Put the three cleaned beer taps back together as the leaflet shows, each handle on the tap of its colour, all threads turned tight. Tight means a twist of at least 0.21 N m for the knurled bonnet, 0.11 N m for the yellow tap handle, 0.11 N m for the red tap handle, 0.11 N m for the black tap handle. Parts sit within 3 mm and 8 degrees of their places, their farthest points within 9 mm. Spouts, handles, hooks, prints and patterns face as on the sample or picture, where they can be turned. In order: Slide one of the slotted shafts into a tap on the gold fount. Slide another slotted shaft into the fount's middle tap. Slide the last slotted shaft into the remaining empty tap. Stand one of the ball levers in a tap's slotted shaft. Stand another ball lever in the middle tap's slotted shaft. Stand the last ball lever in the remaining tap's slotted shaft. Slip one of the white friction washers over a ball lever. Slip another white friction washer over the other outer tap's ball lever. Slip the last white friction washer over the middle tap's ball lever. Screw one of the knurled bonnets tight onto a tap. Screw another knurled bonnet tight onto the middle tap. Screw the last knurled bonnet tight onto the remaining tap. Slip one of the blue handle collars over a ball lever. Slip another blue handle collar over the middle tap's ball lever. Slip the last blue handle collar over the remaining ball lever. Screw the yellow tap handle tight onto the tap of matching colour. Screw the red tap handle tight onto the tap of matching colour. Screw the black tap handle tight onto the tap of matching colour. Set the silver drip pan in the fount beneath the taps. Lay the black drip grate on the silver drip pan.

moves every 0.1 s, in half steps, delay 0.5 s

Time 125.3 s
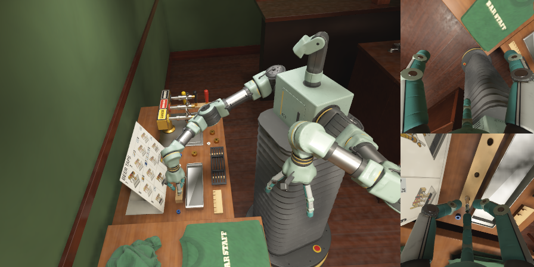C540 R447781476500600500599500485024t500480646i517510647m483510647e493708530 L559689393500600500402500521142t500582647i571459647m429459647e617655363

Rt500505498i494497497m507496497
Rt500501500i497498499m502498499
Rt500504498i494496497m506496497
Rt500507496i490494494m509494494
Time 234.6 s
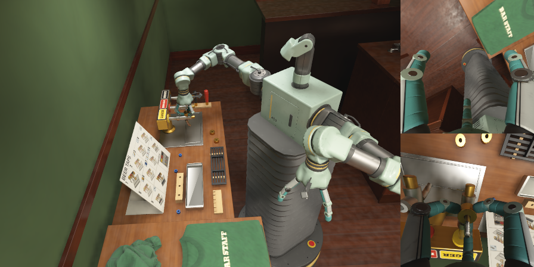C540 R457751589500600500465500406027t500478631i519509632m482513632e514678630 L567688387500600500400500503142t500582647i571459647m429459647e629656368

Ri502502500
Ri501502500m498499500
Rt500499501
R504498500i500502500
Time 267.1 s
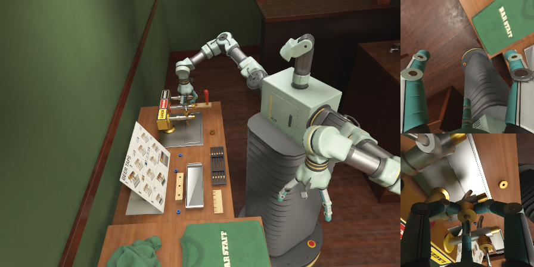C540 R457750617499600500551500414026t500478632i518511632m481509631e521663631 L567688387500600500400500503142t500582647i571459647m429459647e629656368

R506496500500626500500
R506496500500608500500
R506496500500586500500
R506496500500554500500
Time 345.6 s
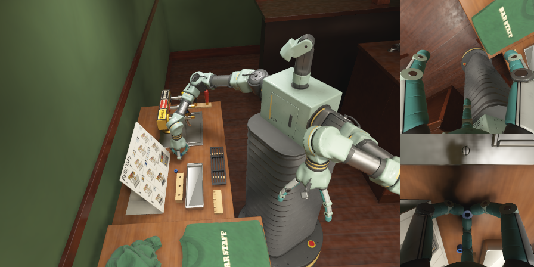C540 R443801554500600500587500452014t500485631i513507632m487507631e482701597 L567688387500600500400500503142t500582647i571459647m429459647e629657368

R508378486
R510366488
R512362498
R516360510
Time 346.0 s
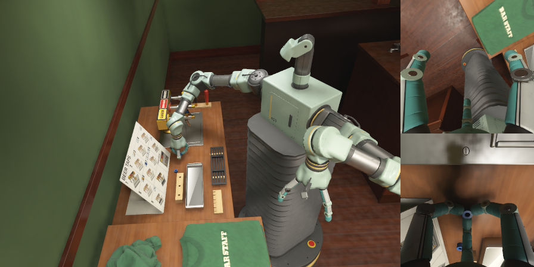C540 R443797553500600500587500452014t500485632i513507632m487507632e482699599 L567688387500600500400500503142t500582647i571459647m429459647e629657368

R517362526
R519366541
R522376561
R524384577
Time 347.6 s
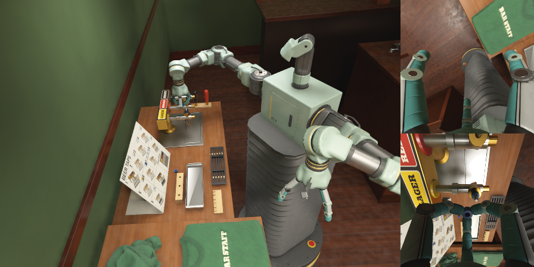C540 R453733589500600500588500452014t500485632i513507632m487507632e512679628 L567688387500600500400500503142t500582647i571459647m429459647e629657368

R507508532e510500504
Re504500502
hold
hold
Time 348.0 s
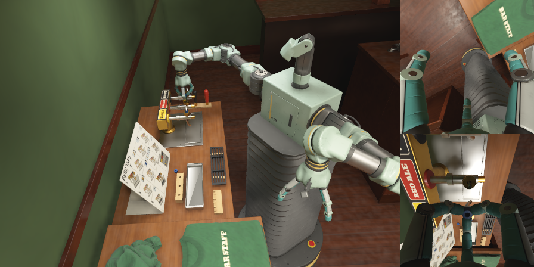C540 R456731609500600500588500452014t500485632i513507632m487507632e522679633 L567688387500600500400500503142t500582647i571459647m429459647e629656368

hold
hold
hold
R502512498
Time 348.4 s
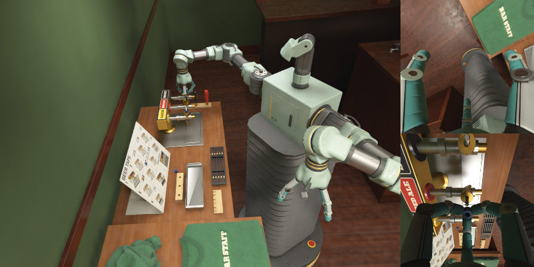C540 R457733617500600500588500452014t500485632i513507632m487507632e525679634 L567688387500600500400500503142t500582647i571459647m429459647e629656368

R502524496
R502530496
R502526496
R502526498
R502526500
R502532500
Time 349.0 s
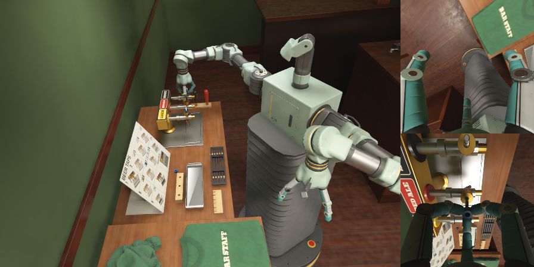C540 R457734617500600500588500452014t500485632i513507632m487507632e525679634 L567688387500600500400500503142t500582647i571459647m429459647e629656368

R502536500
R502534500
R502528500
R502516500
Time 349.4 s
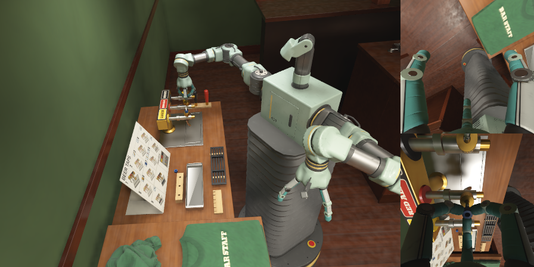C540 R457739616500600500588500452014t500485632i513507632m487507632e525680634 L567688387500600500400500503142t500582647i571459647m429459647e629656368

hold
hold
hold
hold
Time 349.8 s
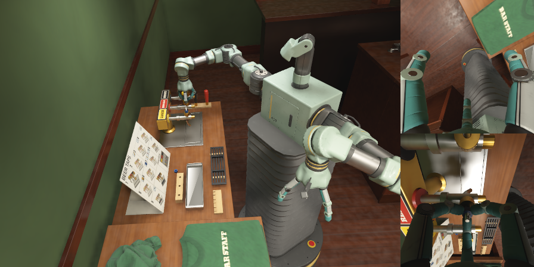C540 R457745616500600500588500452014t500485632i513507632m487507632e525681634 L567688387500600500400500503142t500582647i571459647m429459647e629657368

Rt500502499i497498498m503499499
Rt500500501i499500500m501500500
Rt500498500i501501500m499501500
Rt500497500i502501500m497501500
Rt500496500i503502500m496502500
Rt500496500i504502500m496502500
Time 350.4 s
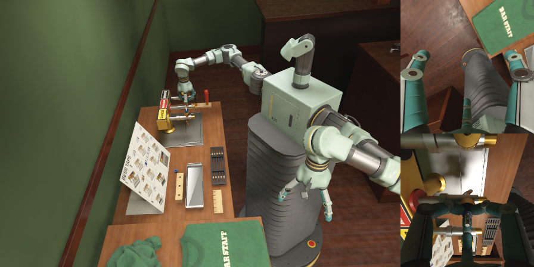C540 R456747616500600500588500452014t500485632i513507632m487507632e525681634 L567688387500600500400500503142t500582647i571459647m429459647e629657368

Rt500496500
Rt500496500i504502500
Ri503502501
hold
Rt500499501
Rt500501501
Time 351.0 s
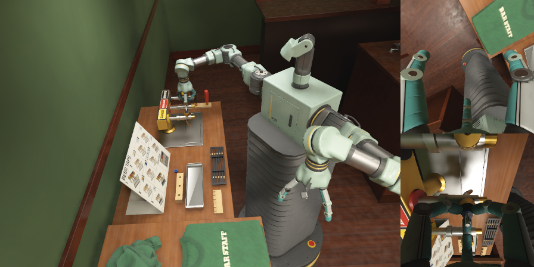C540 R456747616500600500588500452021t500481631i516509631m484509631e525681634 L567688387500600500400500503142t500582647i571459647m429459647e629657368

Rt500502500
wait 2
R504472500i501500502e496504498
R504448500m499501500
R500422494t500500501
R498414482500502500500t500499501m499501501
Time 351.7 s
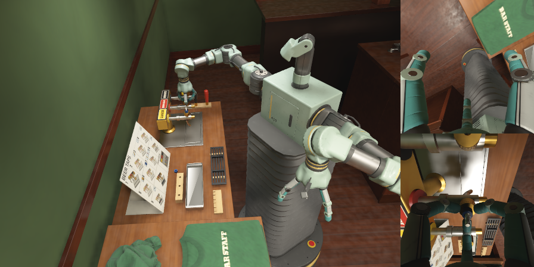C540 R456747616500600500588500452026t500478632i519511631m482510632e525681634 L567688387500600500400500503142t500582647i571459647m429459647e629656368

R487422448500506498500m499501501
R476438411500508498500t500499500i500500499
R467466381500510498500
R466490365500512500500
R468512361500512500500
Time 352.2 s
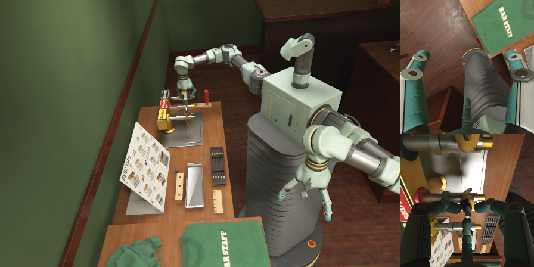C540 R456741616500600500588500452027t500479632i520511633m482510632e525681634 L567688387500600500400500503142t500582647i571459647m429459647e629656368

R470530361500512500500
R474544365500512500500
R476554367500512500500
R478564371500512500500
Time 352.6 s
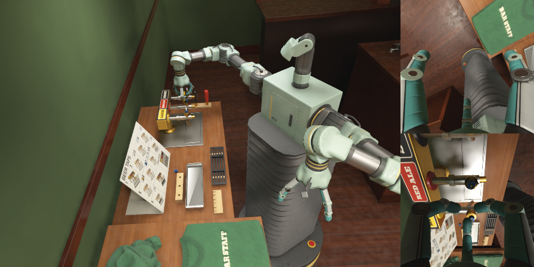C540 R453730605500600500586500449028t500478633i519511632m481511633e518679631 L567688387500600500400500503142t500582647i571459647m429459647e629656368

R479572375500512500500
R481580378500512500500
R483584382500514500500e422522420
R483588386500514500500
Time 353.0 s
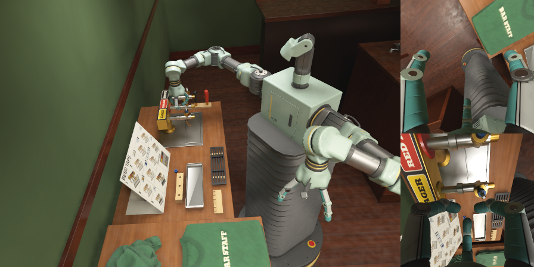C540 R448734583501600501582500443028t500478633i520511632m481511633e504679624 L567688387500600500400500503142t500582647i571459647m429459647e629656368

R485592388500512500500
R487596392500512500500
R489602396500512500500
R489606402500512500500
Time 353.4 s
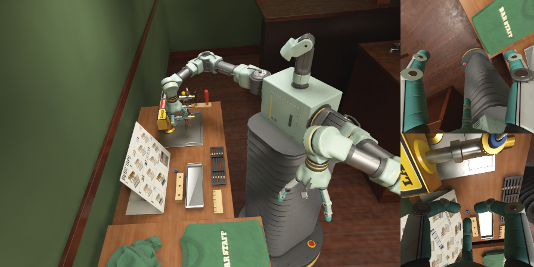C540 R444746562501600501578500438028t500478633i520511632m481511633e491681613 L567688387500600500400500503142t500582647i571459647m429459647e629656368

R489608408500512500500
R492604422500510500500
R494594436500510502500
R497574458
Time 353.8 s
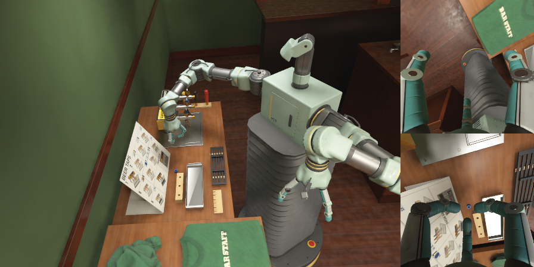C540 R441761543502600502573499432028t500478633i520511632m481511633e480686599 L567688387500600500400500503142t500582647i571459647m429459647e629656368

R499554474500506502500
R500532488
hold
hold
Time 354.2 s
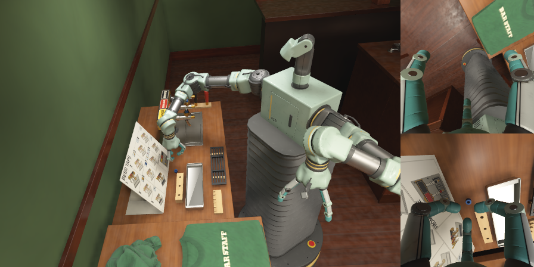C540 R439779528503600502569499427028t500478633i520511632m481511633e473696584 L567688387500600500400500503142t500582647i571459647m429459647e629656368

hold
hold
hold
hold
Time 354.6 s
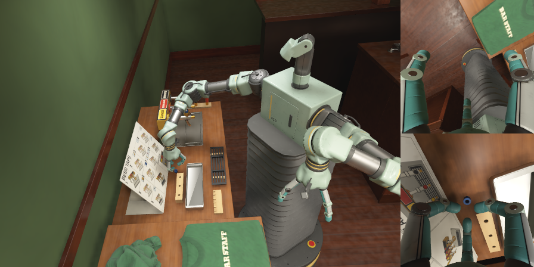C540 R439790522503600502566500425028t500478633i520511632m481511633e472703576 L567688387500600500400500503142t500582647i571459647m429459647e629656368

R504516504
R506534504
R506546504502498500500
R502546502
R502536502
R502528502500500500500
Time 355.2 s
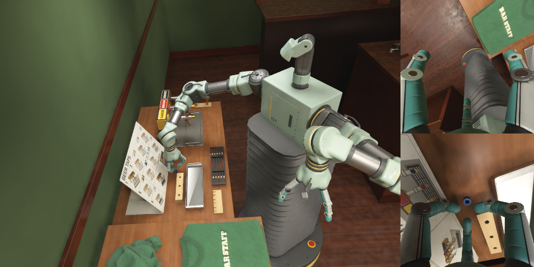C540 R439790522502600502566500425028t500478633i520511632m481511633e472704576 L567688387500600500400500503142t500582647i571459647m429459647e629656368

hold
R502506502
hold
Rt500504500i497498500m504498500
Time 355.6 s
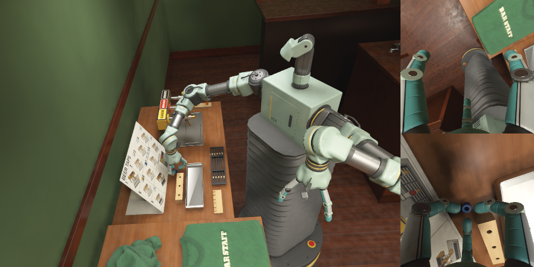C540 R439798522503600503566500425028t500478633i520511632m481511633e472707574 L567688387500600500400500503142t500582647i571459647m429459647e629656368

Rt500505500i496498500
Rt500505500m504497500
Rt500504500i496498500m504497500
Rt500504500i496498500m504497500
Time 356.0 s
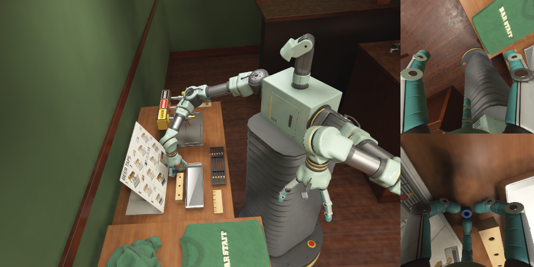C540 R439801522503600503566500425028t500478633i520511632m481511633e473709573 L567688387500600500400500503142t500582647i571459647m429459647e629656368

Ri496498500m505498500
Rt500499500i499500500m501500500
Rt500501498i497498498m503498497
Rt500503497i495497496m506496495
Rt500505496i493496495m507496494
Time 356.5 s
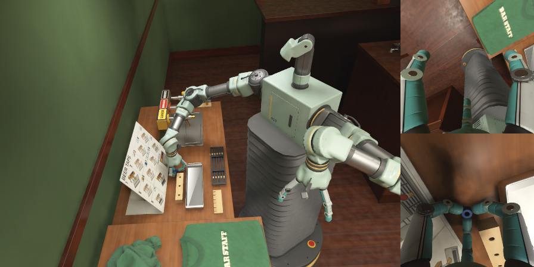C540 R439801522503600503566500425017t500484633i515509632m486508633e473709573 L567688387500600500400500503142t500582647i571459647m429459647e629656368

hold
Rt500504498m506497496
hold
hold
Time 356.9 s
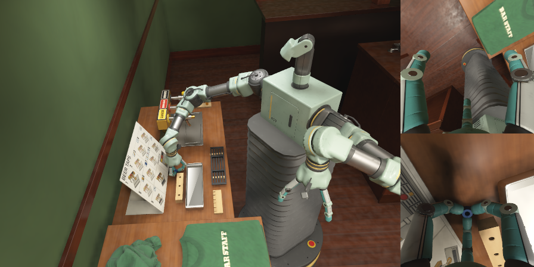C540 R439801522503600503566500425016t500484633i514508633m487508633e473709573 L567688387500600500400500503142t500582647i571459647m429459647e629656368

R502478502
R500454504
R498420512
R497398524
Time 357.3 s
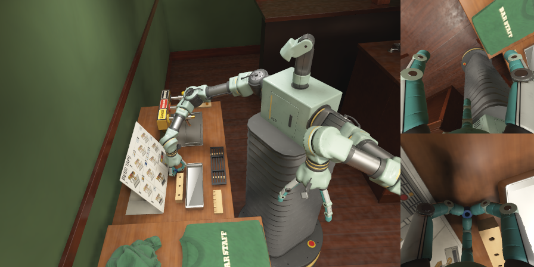C540 R439801522503600503566500425014t500485631i513507632m488507632e473709573 L567689387500600500400500503142t500582647i571459647m429459647e629656368

R493380542
R494374558498500500500
R494374572
R496378582
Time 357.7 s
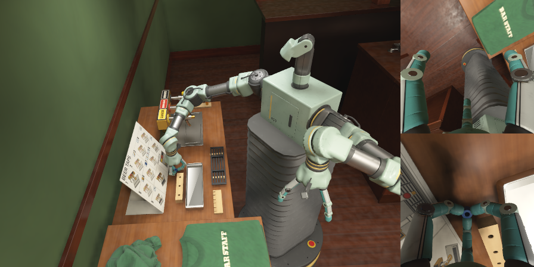C540 R439798522503600503566500425014t500485632i513507631m488507632e473708574 L567689387500600500400500503142t500582647i571459647m429459647e629656368

R499386592
R501392600
R505400608500500500500
R509406612
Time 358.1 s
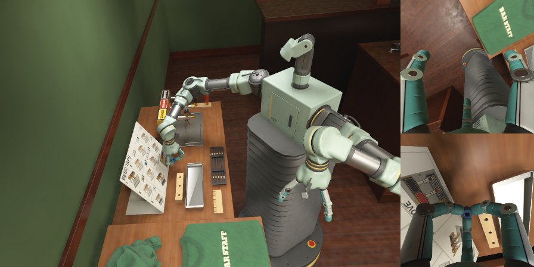C540 R438781528502600503566500425014t500485632i513507631m488507632e473698583 L567689387500600500400500503142t500582647i571459647m429459647e629656368

R511412618
R513418622498502500500
R517426628
R522434629
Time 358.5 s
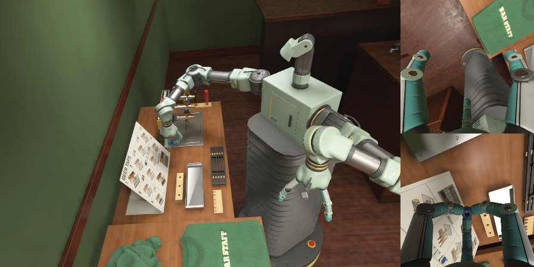C540 R437762542502600502566500425014t500485632i513507631m488507632e478688596 L567688387500600500400500503142t500582647i571459647m429459647e629657368

R524442631500500500500
R526446633m506496496
R528452635500500502500
R530458637
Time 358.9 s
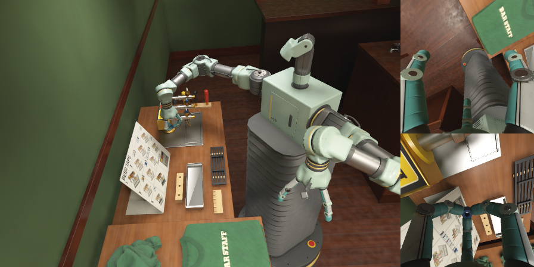C540 R438747561502600501566500425014t500485632i513507631m488507632e487681609 L567688387500600500400500503142t500582647i571459647m429459647e629656368

R534466639
R536470641e565504538
R538478641e561504534
R540484639500500500500e557504530
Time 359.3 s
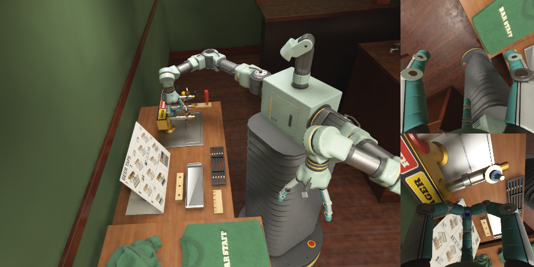C540 R441738582501600501566500425014t500485632i513507631m487507632e499679620 L567688387500600500400500503142t500582647i571459647m429459647e629656368

R542490639e555502525
R544496637e549500521
R541504625500500500500e540502517
R537508607
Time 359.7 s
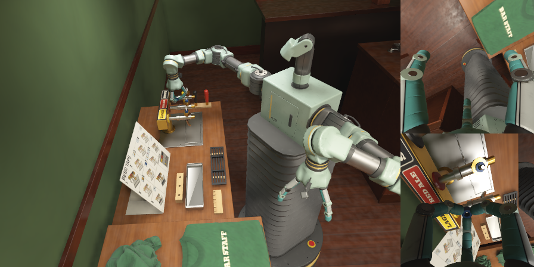C540 R446731607501600500566500425014t500485632i513507631m487507632e514679629 L567688387500600500400500503142t500582647i571459647m429459647e629657368

R528512581
R522514555
R513510532
hold
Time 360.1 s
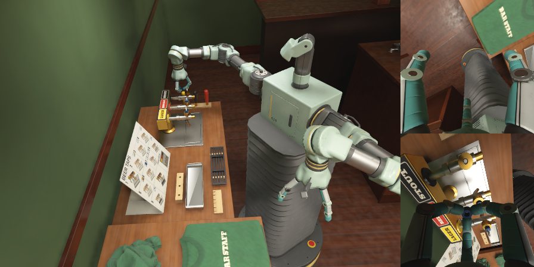C540 R452730630501600500566499425014t500485632i513507631m487507632e522679633 L567688387500600500400500503142t500582647i571459647m429459647e629656368

hold
hold
hold
hold
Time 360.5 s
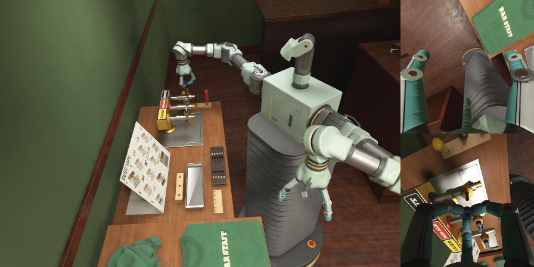C540 R455732643501600499566499425014t500485632i513507631m487507632e525679634 L567688387500600500400500503142t500582647i571459647m429459647e629657368

R504496498500500502500
hold
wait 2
R502512498m505495496
R502526496
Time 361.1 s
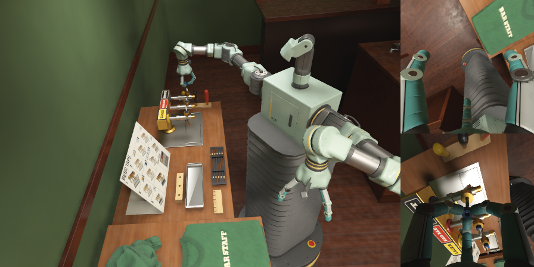C540 R456733644501600500566500425014t500485632i513507631m487507632e525680634 L567688387500600500400500503142t500582647i571459647m429459647e629657368

R502534496
R504532498
R502536500
R502540500
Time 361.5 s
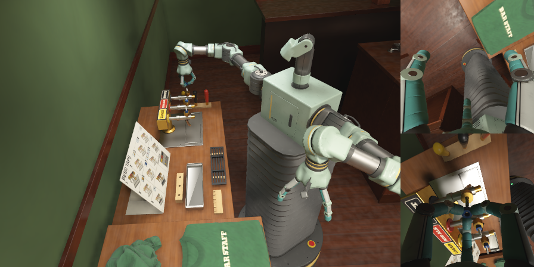C540 R456733644500600500566500425014t500485632i513507631m487507632e526680635 L567688387500600500400500503142t500582647i571459647m429459647e629657368

R502542500
R502534498
R502522500
hold
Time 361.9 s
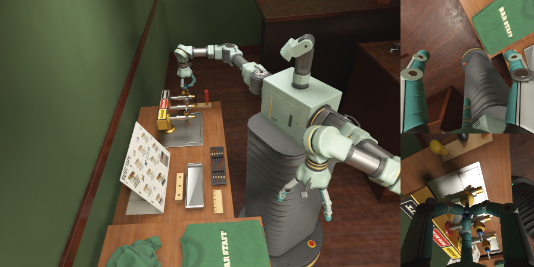C540 R456738644500600500566500425014t500485632i513507631m487506632e526681635 L567688387500600500400500503142t500582647i571459647m429459647e629657368

Ri496496497m506497497
hold
R502500500
hold
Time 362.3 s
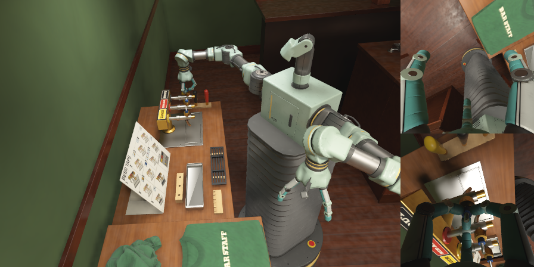C540 R456745644500600500566500425014t500485632i513507631m487506632e526682634 L567688387500600500400500503142t500582647i571459647m429459647e629657368

R502498500
hold
hold
hold
Rt500502499i497498498m504498498
